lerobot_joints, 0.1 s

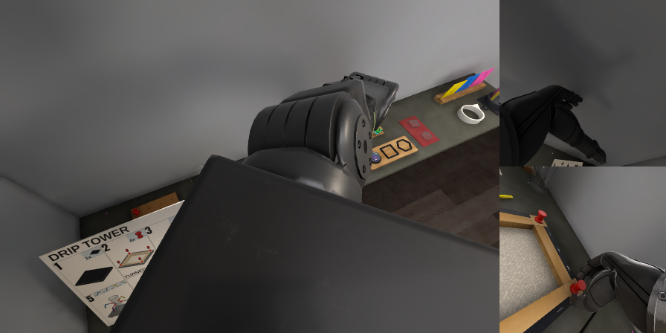R joints -33 63 -61 51 79 49 21, 52 -592 34, 8 -4 -100, 96 -27 8, 27, tips 13 20 104, 20 59 105, 5 59 105, -8 33 53, -18 33 48. L joints 159 12 -124 118 -81 76 7, 469 53 662, 71 -27 -64, -20 -96 19, 81, tips 13 10 103, 18 -89 104, 3 -90 105, -11 -90 102, -24 -88 86. Torso joints 918. Base. Head -69 59. Camera 76 -66 812, 19 -48 -86, -93 -36 0
{"right_j1.pos": -32.8, "right_j2.pos": 62.8, "right_j3.pos": -60.6, "right_j4.pos": 51.2, "right_j5.pos": 78.9, "right_j6.pos": 49.0, "right_j7.pos": 20.6, "right_grip.pos": 33, "right_thumb_x.pos": 12.7, "right_thumb_y.pos": 19.6, "right_thumb_z.pos": 104.3, "right_index_x.pos": 20.2, "right_index_y.pos": 59.0, "right_index_z.pos": 105.0, "right_middle_x.pos": 5.3, "right_middle_y.pos": 58.8, "right_middle_z.pos": 104.8, "right_ring_x.pos": -7.9, "right_ring_y.pos": 33.4, "right_ring_z.pos": 53.3, "right_little_x.pos": -18.2, "right_little_y.pos": 32.9, "right_little_z.pos": 47.7, "left_j1.pos": 158.8, "left_j2.pos": 12.5, "left_j3.pos": -124.1, "left_j4.pos": 118.2, "left_j5.pos": -80.8, "left_j6.pos": 76.1, "left_j7.pos": 6.6, "left_grip.pos": 100, "left_thumb_x.pos": 12.7, "left_thumb_y.pos": 10.3, "left_thumb_z.pos": 103.3, "left_index_x.pos": 17.7, "left_index_y.pos": -89.0, "left_index_z.pos": 104.3, "left_middle_x.pos": 3.4, "left_middle_y.pos": -89.5, "left_middle_z.pos": 105.3, "left_ring_x.pos": -10.5, "left_ring_y.pos": -90.1, "left_ring_z.pos": 102.1, "left_little_x.pos": -23.6, "left_little_y.pos": -87.9, "left_little_z.pos": 85.7, "t1.pos": 918.2, "forward.pos": 0.0, "left.pos": 0.0, "turn_left.pos": 0.0, "pan.pos": -68.7, "tilt.pos": 59.1}

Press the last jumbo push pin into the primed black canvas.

{"right_j1.pos": -35.5, "right_j2.pos": 65.8, "right_j3.pos": -59.4, "right_j4.pos": 56.4, "right_j5.pos": 81.8, "right_j6.pos": 49.4, "right_j7.pos": 17.9, "right_grip.pos": 33, "right_thumb_x.pos": 12.8, "right_thumb_y.pos": 20.3, "right_thumb_z.pos": 103.8, "right_index_x.pos": 20.3, "right_index_y.pos": 59.5, "right_index_z.pos": 105.2, "right_middle_x.pos": 5.3, "right_middle_y.pos": 59.0, "right_middle_z.pos": 104.8, "right_ring_x.pos": -7.9, "right_ring_y.pos": 33.5, "right_ring_z.pos": 54.9, "right_little_x.pos": -17.4, "right_little_y.pos": 32.3, "right_little_z.pos": 49.6, "left_j1.pos": 158.8, "left_j2.pos": 12.4, "left_j3.pos": -124.1, "left_j4.pos": 118.2, "left_j5.pos": -80.8, "left_j6.pos": 76.1, "left_j7.pos": 6.6, "left_grip.pos": 100, "left_thumb_x.pos": 12.7, "left_thumb_y.pos": 10.3, "left_thumb_z.pos": 103.3, "left_index_x.pos": 17.7, "left_index_y.pos": -89.0, "left_index_z.pos": 104.3, "left_middle_x.pos": 3.4, "left_middle_y.pos": -89.5, "left_middle_z.pos": 105.3, "left_ring_x.pos": -10.5, "left_ring_y.pos": -90.1, "left_ring_z.pos": 102.1, "left_little_x.pos": -23.6, "left_little_y.pos": -87.9, "left_little_z.pos": 85.7, "t1.pos": 918.2, "forward.pos": 0.1, "left.pos": 0.0, "turn_left.pos": 0.0, "pan.pos": -68.5, "tilt.pos": 59.1}
